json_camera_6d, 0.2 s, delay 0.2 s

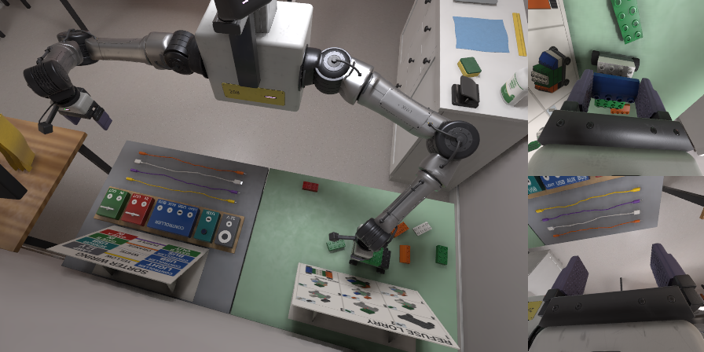R -526 -169 867, 7 42 90, -97 -18 16, 94. L 326 242 977, 7 42 90, 32 -87 38, 62. Camera 1110, -7 -42 -90
{"right": {"position": [-0.526, -0.169, 0.867], "rotation": [-0.233, 0.886, -0.400, -0.970, -0.184, 0.158], "gripper": 0.094}, "left": {"position": [0.326, 0.242, 0.977], "rotation": [-0.946, -0.258, 0.195, 0.315, -0.868, 0.383], "gripper": 0.062}}

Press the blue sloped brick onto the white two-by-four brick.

{"right": {"position": [-0.526, -0.169, 0.867], "rotation": [-0.233, 0.886, -0.400, -0.970, -0.184, 0.158], "gripper": 0.094}, "left": {"position": [0.327, 0.245, 0.982], "rotation": [-0.946, -0.258, 0.195, 0.316, -0.868, 0.383], "gripper": 0.052}}
